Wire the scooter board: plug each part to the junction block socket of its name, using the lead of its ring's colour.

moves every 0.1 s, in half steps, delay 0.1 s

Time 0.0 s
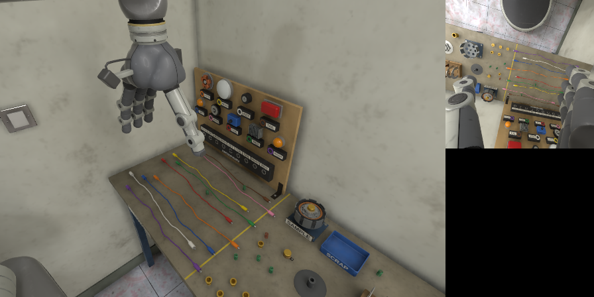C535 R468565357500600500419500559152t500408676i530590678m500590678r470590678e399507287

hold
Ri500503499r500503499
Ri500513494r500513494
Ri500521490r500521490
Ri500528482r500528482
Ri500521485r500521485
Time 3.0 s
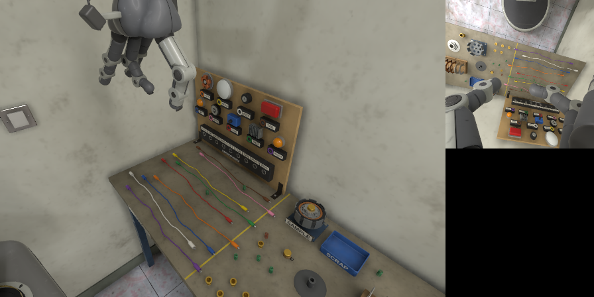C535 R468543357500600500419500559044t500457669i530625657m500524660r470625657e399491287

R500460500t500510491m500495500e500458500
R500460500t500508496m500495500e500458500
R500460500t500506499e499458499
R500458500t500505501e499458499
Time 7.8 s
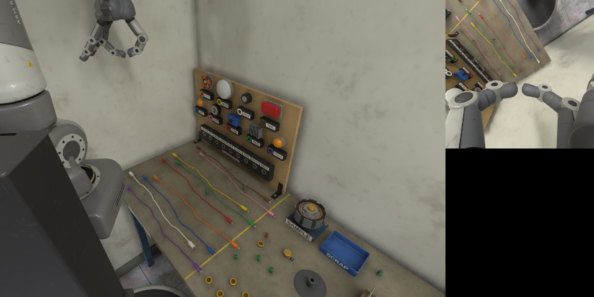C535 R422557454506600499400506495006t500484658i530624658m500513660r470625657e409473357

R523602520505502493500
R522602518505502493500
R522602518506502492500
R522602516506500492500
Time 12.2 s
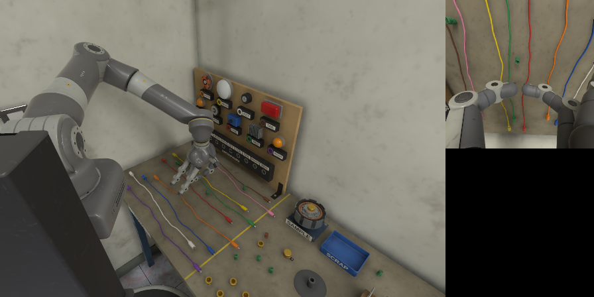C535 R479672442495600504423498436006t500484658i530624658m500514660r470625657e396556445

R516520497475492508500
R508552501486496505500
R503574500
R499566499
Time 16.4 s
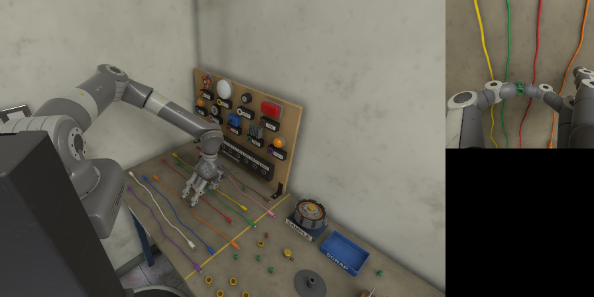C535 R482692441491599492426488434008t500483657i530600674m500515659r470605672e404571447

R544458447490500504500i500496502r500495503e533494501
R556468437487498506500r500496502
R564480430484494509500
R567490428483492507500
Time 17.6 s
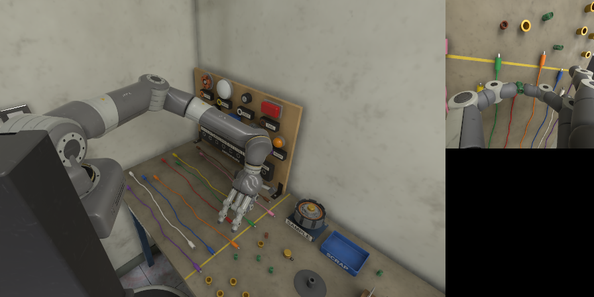C535 R521681395485595473441469425008t500484657i530595677m500515660r470596676e445579439

R555506420516490494500
R555510420517492493500e563514466
R553520424516496491500e568516459
R548532431513498494500e567518454
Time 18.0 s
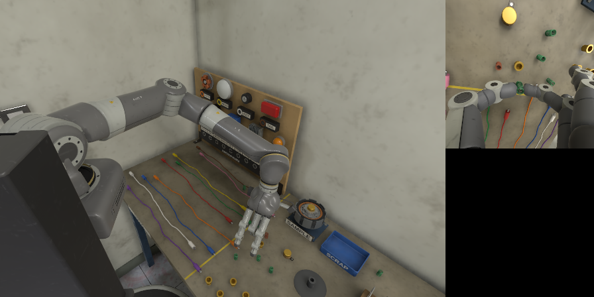C535 R532682380489598483445480419008t500484657i530595677m500515660r470596676e456580434

R540542446509500495500
R523544466504500496500
R511540485
R503532497
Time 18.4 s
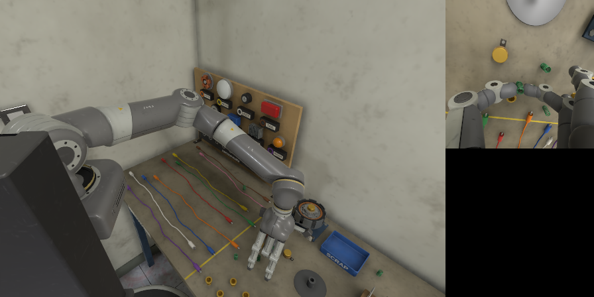C535 R541691368493599490445487417008t500484657i530595677m500515660r470596676e469585425

R500522500
R500512500
R500508500t500503499m500495498
Rt500501500m500498500
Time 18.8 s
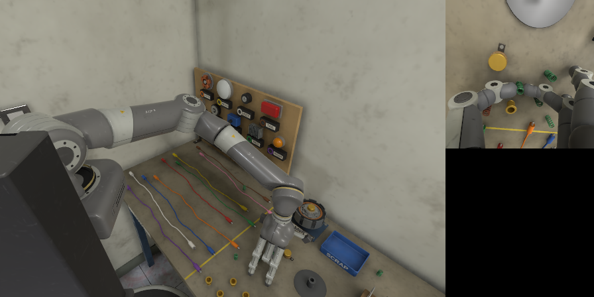C535 R541696368493599490445488417008t500484657i530595677m500515660r470596676e470588423

Rt500499500m500501500
Rt500497500m500502500
Rt500496500m500503500
hold
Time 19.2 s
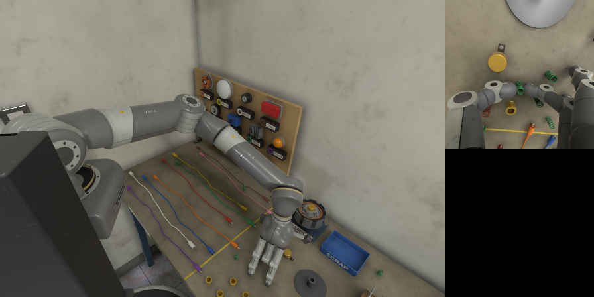C535 R541697368493599490445488417011t500483658i530595677m500516660r470596676e469589423

Rm500502500
Rt500498500i500514492r500514492
Ri500517491r500517490
Ri500517490r500519489
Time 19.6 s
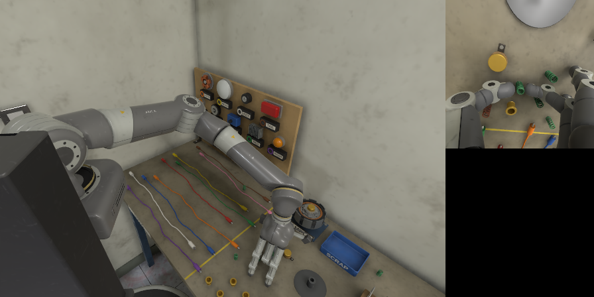C535 R541697368493599490445488417016t500479657i530601674m500519660r470601673e469589423

R500498500i500515489m500501500r500516489
R500490500i500508494r500513490
R500480500i500509493r500506494
R499472501r500505496
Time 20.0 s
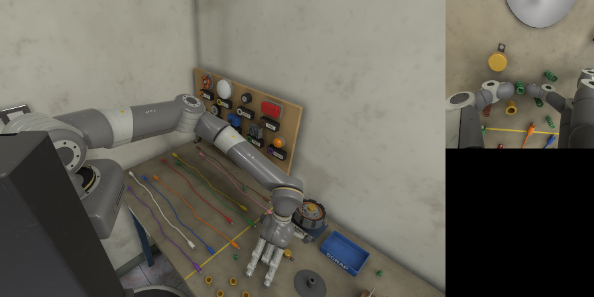C535 R541696368493599490445488417018t500479657i530613666m500519660r470619662e469588423

R497470500i500505496r500505496
R499480499i500505496
Ri500505496
hold
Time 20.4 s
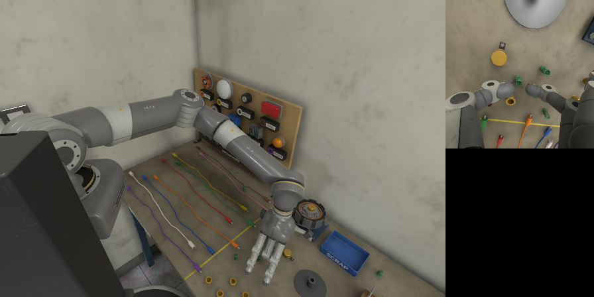C535 R541690368494599490445488417018t500479657i530621660m500520660r470624658e469584425

R500500500
R499496501
R498480504
R494462511501500499500
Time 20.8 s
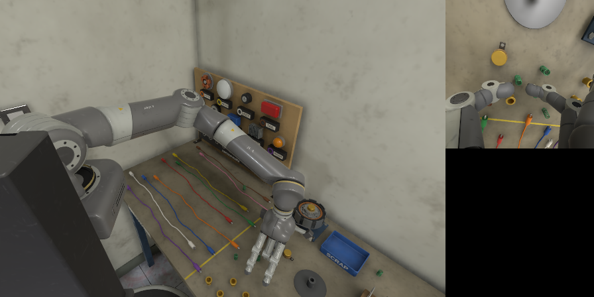C535 R541690368493599490445488417018t500479657i530624657m500520660r470625657e469584425

R481450530503498495500e466470530
R466448552505494490500
R449460569505488482500
R440476580506482476500
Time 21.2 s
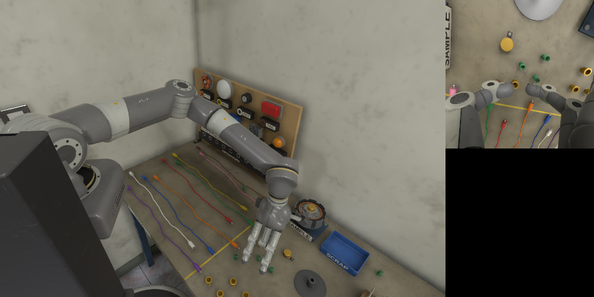C535 R537680374498600492447492416018t500479657i530625657m500520660r470625657e461577431

R437488585504480478500e372496557
R442494589501478477500
R457498594498478480500
R470498599495478486500
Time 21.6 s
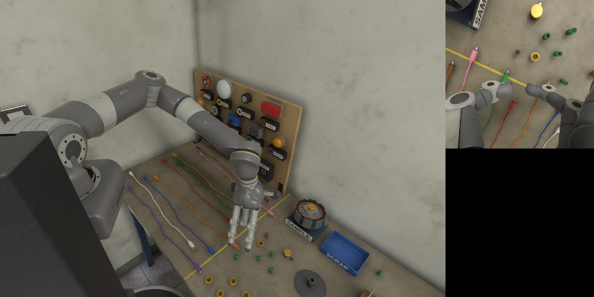C535 R524677393517599496460504409018t500479657i530625657m500520660r470625657e433575444

R487500603492478494500e416516510
R501502606490478498500
R509506607489478502500
R513508606487480503500
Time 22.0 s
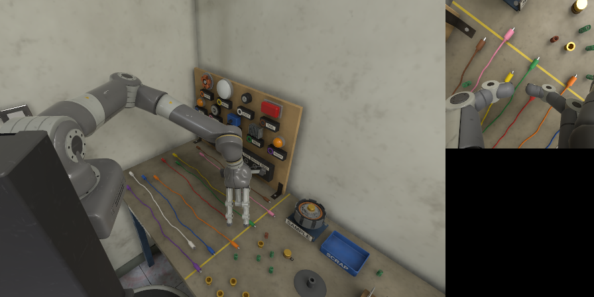C535 R521676416524597495476501403018t500479657i530625657m500520660r470625657e414578446

R516512606488482505500
R515520602490482506500e516522497
R512534586494488505500e522534494
R506544567496494504500e524528494
